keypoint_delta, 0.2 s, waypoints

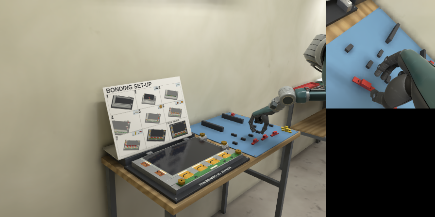R 476 499 1233, -1 100 0, -74 -1 67, 27, tips 15 26 124, 24 67 125, 7 68 125, -10 40 66, -21 39 59. Base. Camera 565, 0 30 95, 100 -1 0

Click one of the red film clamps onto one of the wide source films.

R499500500503500497496500503t500500500i500500500m500500500r500500500l500500500 B500500500
